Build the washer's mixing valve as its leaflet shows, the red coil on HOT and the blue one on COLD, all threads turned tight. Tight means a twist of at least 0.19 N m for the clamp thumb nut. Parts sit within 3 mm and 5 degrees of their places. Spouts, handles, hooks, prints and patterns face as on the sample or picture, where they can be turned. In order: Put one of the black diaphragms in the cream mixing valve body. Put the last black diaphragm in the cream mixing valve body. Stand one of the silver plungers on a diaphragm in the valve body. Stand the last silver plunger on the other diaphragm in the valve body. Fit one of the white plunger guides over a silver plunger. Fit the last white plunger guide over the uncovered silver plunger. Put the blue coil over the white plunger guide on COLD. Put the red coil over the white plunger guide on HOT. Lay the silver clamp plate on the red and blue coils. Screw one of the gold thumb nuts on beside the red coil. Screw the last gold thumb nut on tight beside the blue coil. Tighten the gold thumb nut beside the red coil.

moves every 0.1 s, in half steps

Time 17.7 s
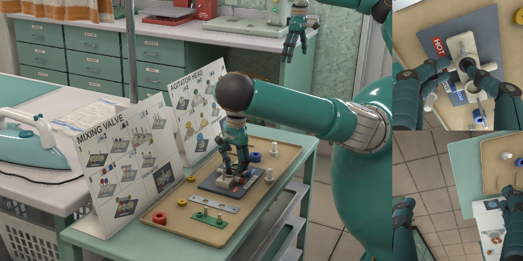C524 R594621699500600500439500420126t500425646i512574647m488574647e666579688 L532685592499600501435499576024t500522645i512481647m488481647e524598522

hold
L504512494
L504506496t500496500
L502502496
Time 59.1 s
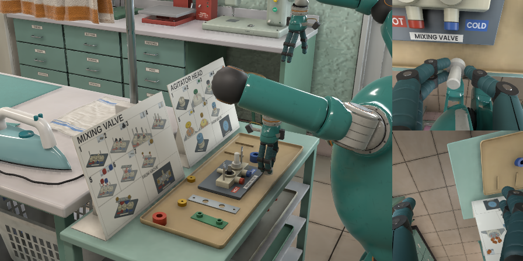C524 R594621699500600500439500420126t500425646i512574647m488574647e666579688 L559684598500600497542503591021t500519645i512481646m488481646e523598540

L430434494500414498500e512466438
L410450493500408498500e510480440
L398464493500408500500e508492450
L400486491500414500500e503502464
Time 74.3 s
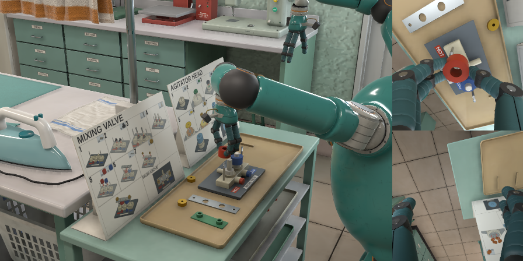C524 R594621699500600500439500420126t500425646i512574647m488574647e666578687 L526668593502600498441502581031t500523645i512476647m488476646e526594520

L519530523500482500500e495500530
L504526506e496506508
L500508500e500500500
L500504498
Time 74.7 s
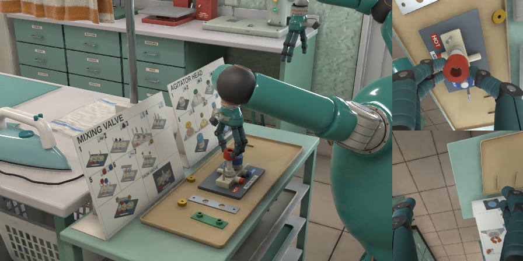C524 R594621699500600500439500420126t500425646i512574647m488574647e666579688 L528672596502600498435502576031t500523645i512476647m488476646e526594525

hold
hold
hold
L498504498500500492500
L496510498500500486500
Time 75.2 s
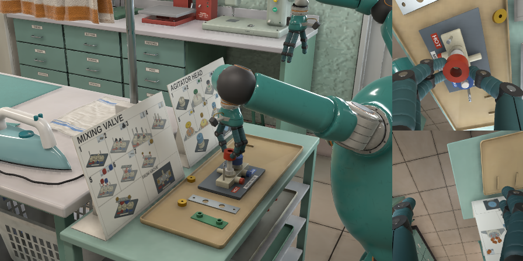C524 R594621699500600500439500420126t500425646i512574647m488574647e666579688 L528672596504600498435504576031t500523645i512476647m488476646e525594524

L496526500498500490500
L500540500
L500544500
L500534500
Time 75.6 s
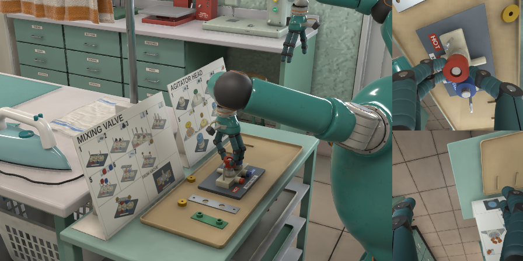C524 R594621699500600500439500420126t500425646i512574647m488574647e666579688 L528680596508600498436507576031t500523645i512476647m488476646e524598526

L500518500
hold
hold
hold
L500500500t500493499i500507499m500504500
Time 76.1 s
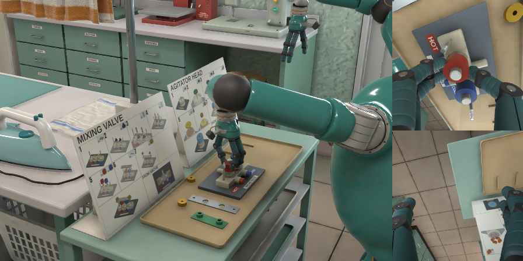C524 R594621699500600500439500420126t500425646i512574647m488574647e666579688 L528682596508600498436507576031t500524645i512476647m488476646e523599526

Lt500506503i500493503m500493502
Lt500529506i500478504m500475505
Lt500541503i500463502m500464504
Lt500541498i500465500m500460499
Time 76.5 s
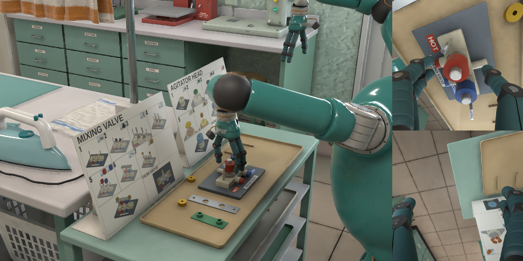C524 R594621699500600500439500420126t500425646i512574647m488574647e666579688 L528682596508600498436507576075t500547651i512456651m488455652e523599526

Li500474496m500472495
Lt500513496i500483496m500484495
Lt500507498
Lt500505498i500494498
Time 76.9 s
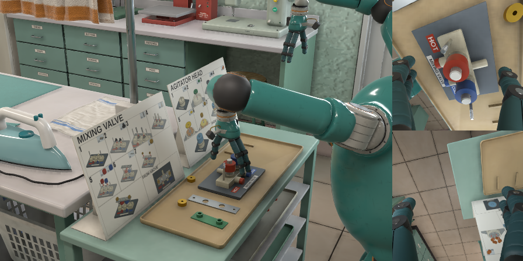C524 R594621699500600500439500420126t500425646i512574647m488574647e666579688 L528682596508600498436507576126t500573646i512429647m488427647e523599526

L500496500t500493499i500508499m500507499
L500486500t500488500i500511500m500511500
L496478492500484500500t500489500i500511500m500511500
L491478478500454500500t500491500i500511500m500511500
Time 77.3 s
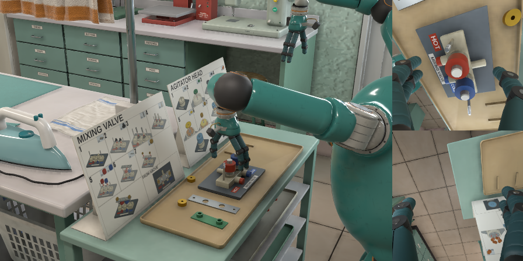C524 R594621699500600500439500420126t500425646i512574647m488574647e666579688 L528679595508600498429507570108t500563646i512439647m488438647e524598525

L483490457498428500500t500493500i500511500m500511500
L476512441496408500500t500494500i500511500m500511500e514496442
L472530431496396500500t500494499i500511499m500511499e516502436
L472534429496390502500t500494499i500511496m500511497e518504439
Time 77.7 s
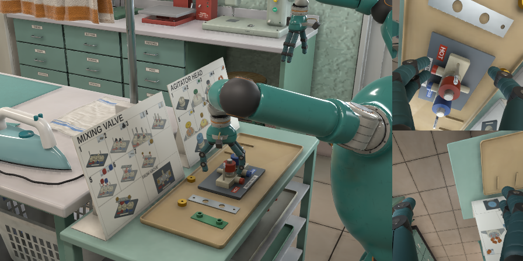C524 R594621699500600500439500420126t500425646i512574647m488574647e666579688 L522682582508600502401508508086t500555646i512453646m488452646e527597513

L472534429496386502500t500493499i500512491m500512492
L472532431496386504500t500492500i500514485m500513486
L474534435494392504500t500491497i500511488m500512487
L480534447496400504500t500490493i500503493m500504493
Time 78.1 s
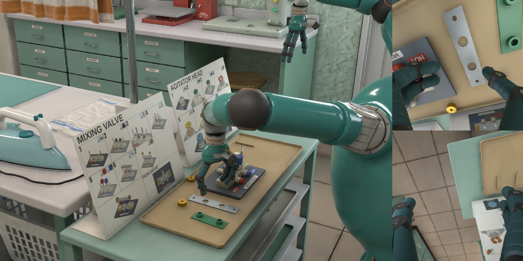C524 R594621699500600500439500420126t500425646i512574647m488574647e666579688 L517689568503600502426504433059t500545644i512469632m488468633e531600501

L487530466496420504500t500491490i500502497m500504496
L493526484498446504500t500488487m500502499e500500500
L498518496498472502500t500491496i500501499m500501499
Lt500501501i500501500m500501500
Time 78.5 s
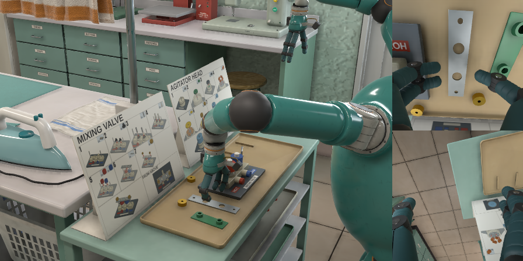C524 R594621699500600500439500420126t500425646i512574647m488574647e666578687 L516694564501600501453501412045t500532633i512470630m488470631e532601499

L500502500500498500500t500501498
Lt500499495
Lt500496495
L500506500498500500500t500499500i500502500m500502499
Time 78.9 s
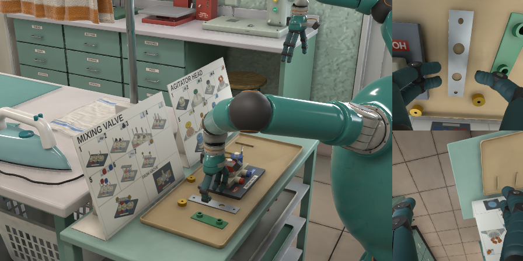C524 R594621699500600500439500420126t500425646i512574647m488574647e666579687 L516694564500600501454501411044t500532630i512470630m488470631e531601499

L500514500t500501501i500501500m500501500
L500522500t500499499i500503499m500503499
L500524500i500499500m500499500
L500524500498500500500t500499499i500501500m500501500
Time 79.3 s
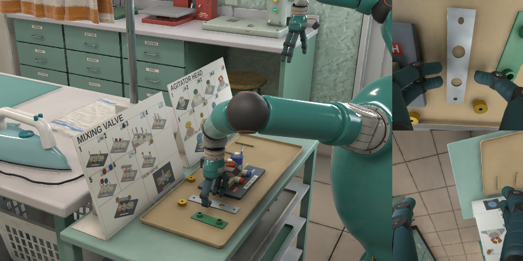C524 R594621699500600500439500420126t500425646i512574647m488574647e666579687 L516698564501600500454500411042t500531629i512472630m488472630e530602501

L500522500t500499500i500498501m500498501
L500516500
Li500499500m500499500
L500502500
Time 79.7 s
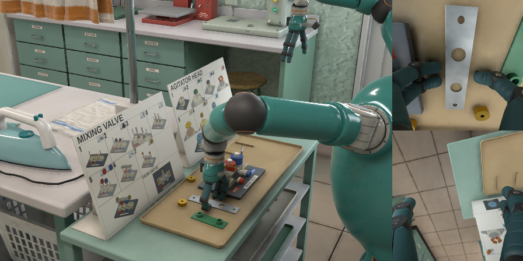C524 R594621699500600500439500420126t500425646i512574647m488574647e666578687 L516701564500600499454500411043t500530630i512471631m488471631e529603502

hold
hold
Lt500494500i500505500m500505500
hold
Li500505500m500505500
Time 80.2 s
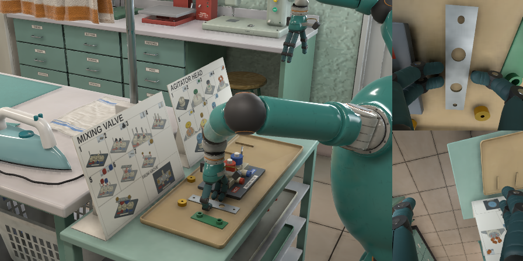C524 R594621699500600500439500420126t500425646i512574647m488574647e666578687 L516701564500600499454500411034t500526630i512475630m488475631e529603502

Lt500497500i500505500m500505500
Li500505500m500505500
Lt500498500i500505500m500505500
Lt500497500i500505500m500500501
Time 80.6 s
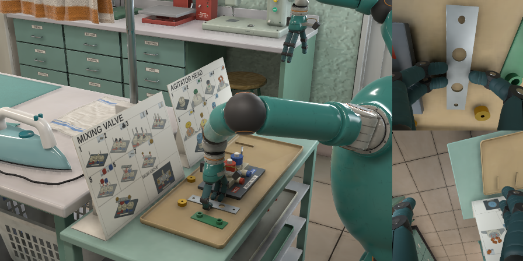C524 R594621699500600500439500420126t500425646i512574647m488574647e666579687 L516701564500600499454500411027t500524630i512479630m488479631e529603502

Lt500499500i500502500m500499500
Lt500499498i500501499m500502499
Lt500498498i500502499m500503499
Lm500503499
Lt500496499i500504499m500504499
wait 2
L500494500
L500486500
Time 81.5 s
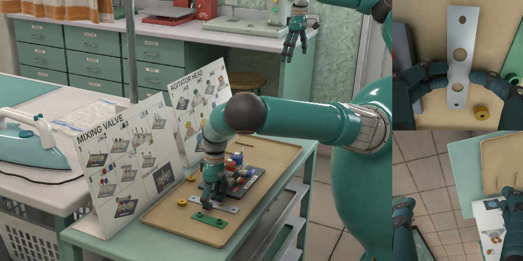C524 R594621699500600500439500420126t500425646i512574647m488574647e666579687 L516701564501600499454500411027t500524630i512480631m488480631e529603502

L500478500
L500470500500504500500
L500444500500524500500
L502418502500546500500
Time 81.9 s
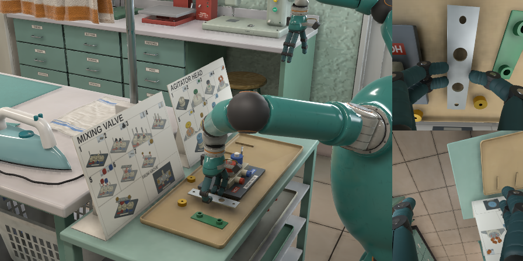C524 R594621699500600500439500420126t500425646i512574647m488574647e666579687 L516693564501600500447500415027t500524630i512480631m488480631e531601499

L506408510500566500500
L513412526500578500500
L524430555498588500500e491472536
L535454581498592500500e478470567
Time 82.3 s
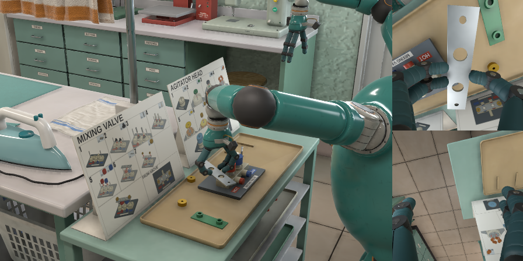C524 R594621699500600500439500420126t500425646i512574647m488574647e666578687 L518675570500600500410500455027t500524630i512480631m488480631e533596500

L543476601498592500500e471476589
L549492608500590500500e471486601
L547496604502582500500e479488601
L543504593500572500500
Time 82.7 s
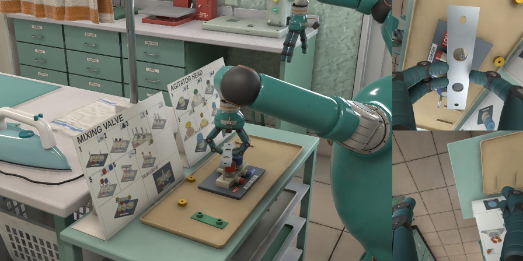C524 R594621699500600500439500420126t500425646i512574647m488574647e666578687 L528672592500600499402500520027t500524630i512480631m488480631e527592521

L528516565500554502500
L515524532502532500500
L504518510502514500500
L500506500
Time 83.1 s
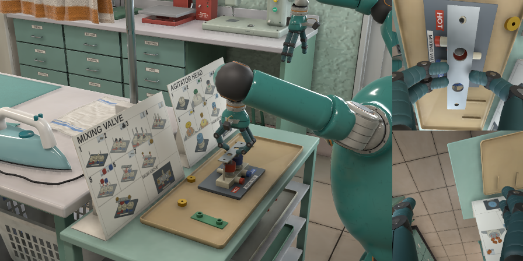C524 R594621699500600500439500420126t500425646i512574647m488574647e666579688 L532676602500600500411500546027t500524630i512480631m488480631e525594531

hold
L500500500500500500500
hold
L500500500
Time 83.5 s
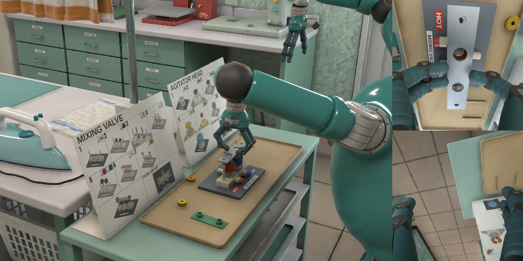C524 R594621699500600500439500420126t500425646i512574647m488574647e666579688 L532676602499600500411500547027t500524630i512480631m488480631e525594531

L502504498
L502508498502502500500
L502512500
L500514500
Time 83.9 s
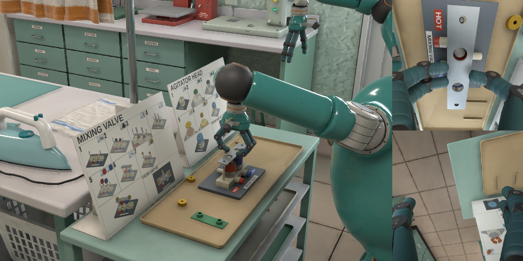C524 R594621699500600500439500420126t500425646i512574647m488574647e666579688 L532677601499600501412499547027t500524630i512480631m488480631e525595531

L500514500
L500514500
L500512500
L500510500
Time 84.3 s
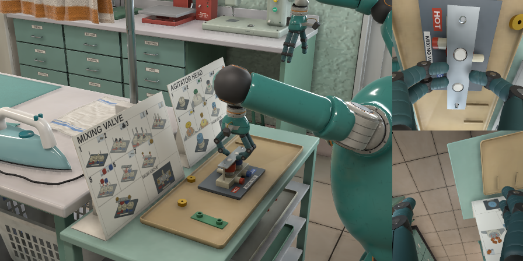C524 R594621699500600500439500420126t500425646i512574647m488574647e666579688 L532681601499600501412499547027t500524630i512480631m488480631e524596531

L500506500
hold
hold
hold
Lt500498500i500501501m500500502
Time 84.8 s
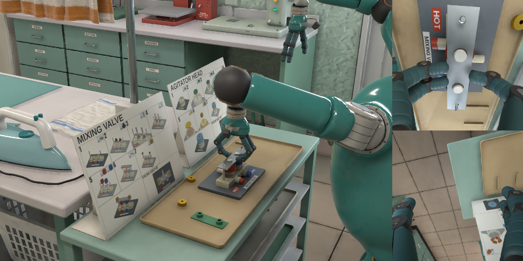C524 R594621699500600500439500420126t500425646i512574647m488574647e666579688 L532682601499600501412499547027t500524630i512480631m488480631e524596531

Lt500507509i500489511m500489511
Lt500528517i500468517m500468517
Lt500545515i500457514m500457514
Lt500541506i500462505m500462505
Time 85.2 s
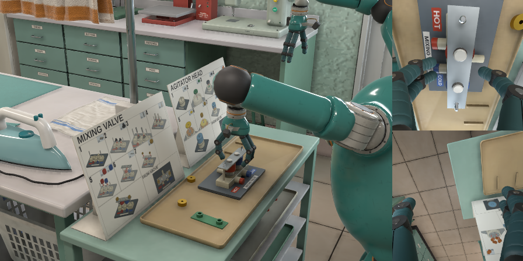C524 R594621699500600500439500420126t500425646i512574647m488574647e666579688 L532682601499600501412499547063t500540644i512461646m488460646e524596531

Lm500478500
Lt500511498i500490499m500490499
Lt500504499i500492499m500493499
hold
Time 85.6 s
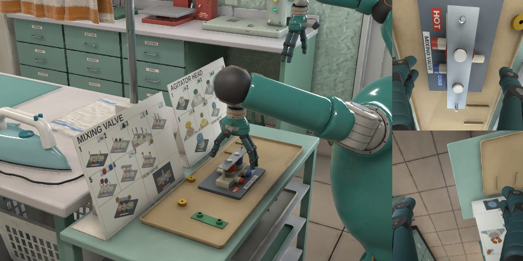C524 R594621699500600500439500420126t500425646i512574647m488574647e666579688 L532682601499600501412499547126t500574646i512430647m488430648e524596531

L498490498t500491499i500509499m500507499
L496470496t500489500m500511500
L477462477500496500500t500489499i500511499m500510499
L444470448500492500500t500491499i500511499m500510499
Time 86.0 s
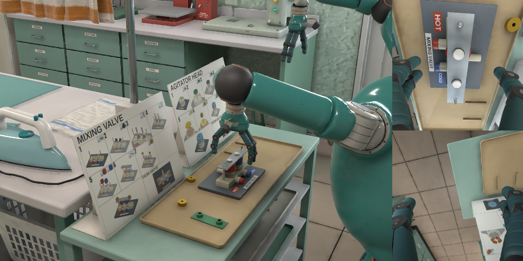C524 R594621699500600500439500420126t500425646i512574647m488574647e666579688 L530677600499600501411499546109t500564646i512438647m488438647e525595528

L418480423498486498500t500493500i500512500m500511500e513500420
L409490411498482498500t500494500i500513500m500512500e517504420
L407494411498482498500t500494500i500513500m500512500
L405494411500480498500t500493500i500513500m500511500
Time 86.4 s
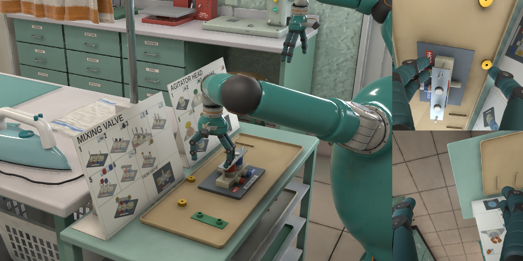C524 R594621699499600500439500420126t500425646i512574647m488574647e666578687 L512673582501600500407501536087t500556646i512453646m488451647e528596511

L409506413498480498500t500493500i500513500m500512500
L416520421498480498500t500492500i500512500m500512500
L436544438498480498500t500491500i500512500m500512500
L459564463498480498500t500490500i500512500m500512500
